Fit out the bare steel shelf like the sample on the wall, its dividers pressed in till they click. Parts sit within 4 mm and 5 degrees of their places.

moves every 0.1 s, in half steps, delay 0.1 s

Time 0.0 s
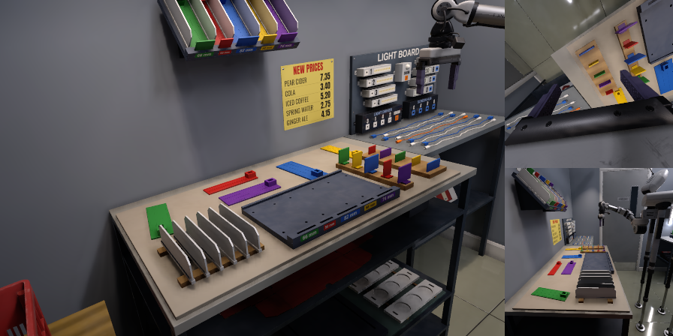C521 R639550520500600500404500472110e711516471

hold
E499490
E496465
E493433
E490408
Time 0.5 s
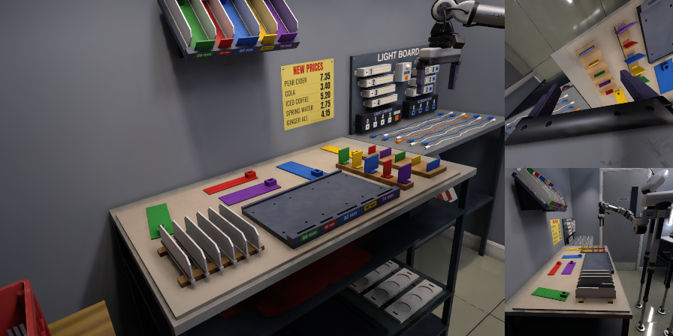C521 R639550520500600500404500472110e711516471

E489402
E490417
E494447
hold
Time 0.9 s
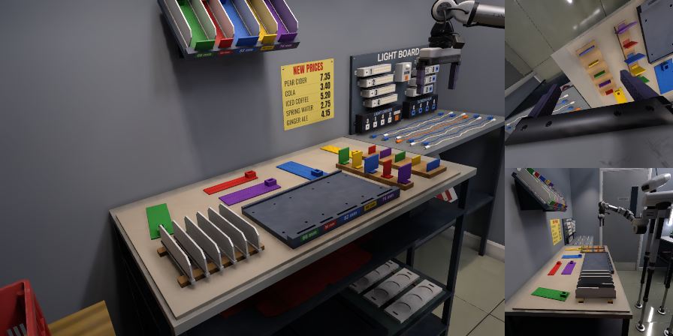C521 R639550520500600500404500472110e711516471

hold
hold
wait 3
E497503
E479518
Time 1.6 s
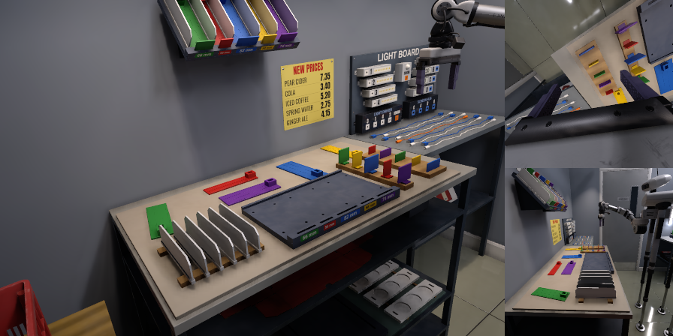C521 R639550520500600500404500472110e711516471

E448542
E415569
E392588
E386593
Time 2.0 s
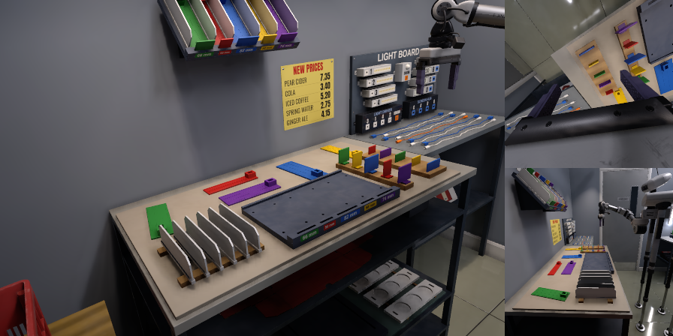C521 R639550520500600500404500472110e711516471

E400582
E431556
hold
hold
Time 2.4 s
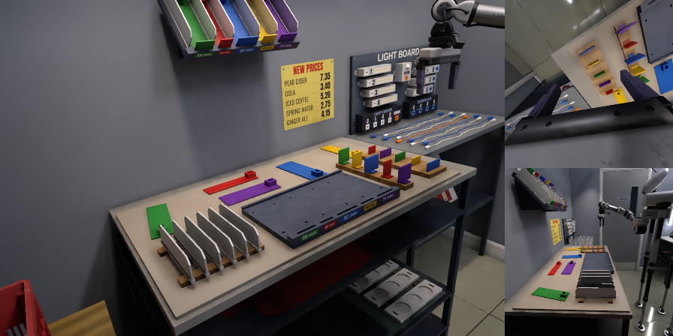C521 R639550520500600500404500472110e711516471

hold
hold
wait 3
B500501501
B501505502
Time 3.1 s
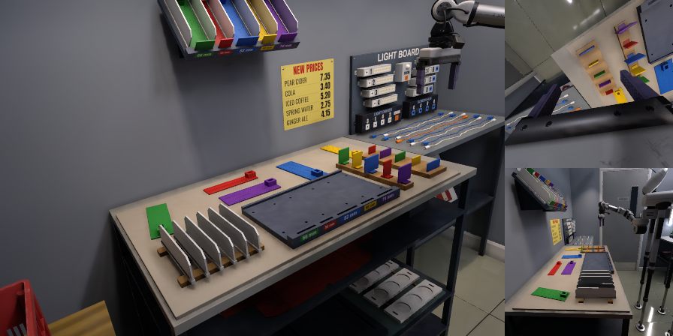C521 R639550520500600500404500472110e711516471

B502510504
B504514506
B505518509
B505523510
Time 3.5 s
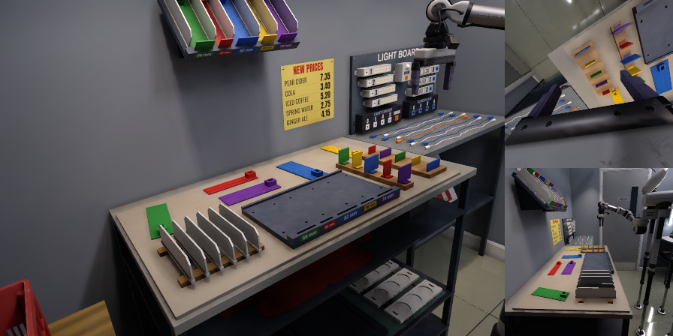C521 R634550519500600500404500470110e706516471

B506527512
B507530514
B507533515
B508536516
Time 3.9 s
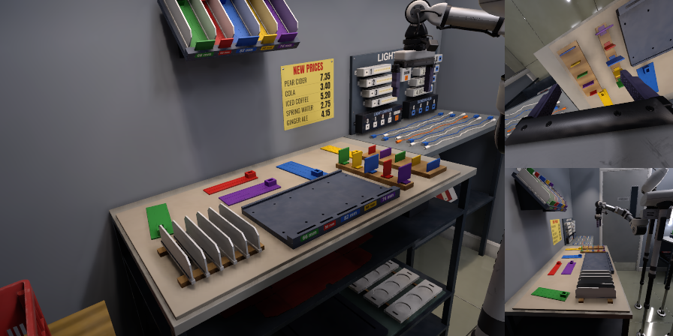C521 R616550517500600500406500467110e690516471

B508539517
B509541519
B509542519
B510543519
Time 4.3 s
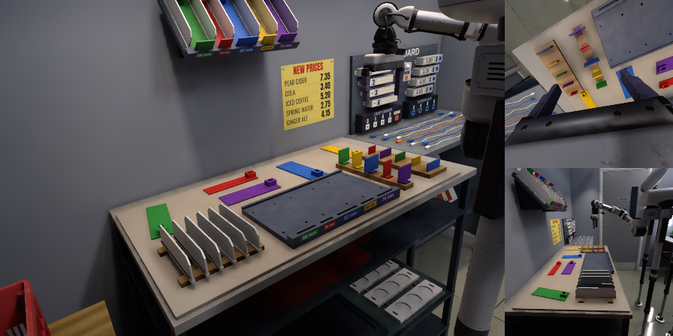C521 R591550513500600500407500462110e667516471

B510544520
B509544520
B509544520
B509543519
